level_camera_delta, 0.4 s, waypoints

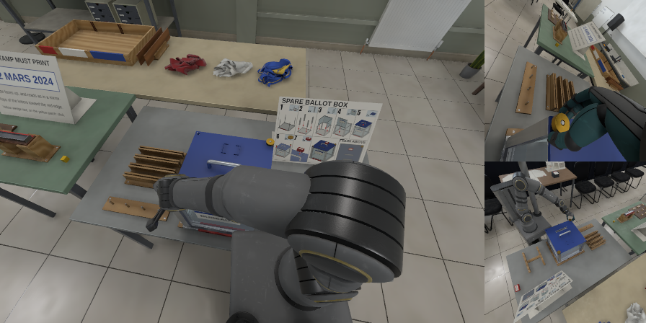R -212 559 242, 1 100 0, -69 1 72, 31, tips 13 17 104, 18 61 105, 3 61 106. Base. Head 0 56. Camera 818, 0 83 56, 100 0 0

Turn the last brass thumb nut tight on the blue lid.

R500499501500445501499t500500500i499500500m500500500 B500500500
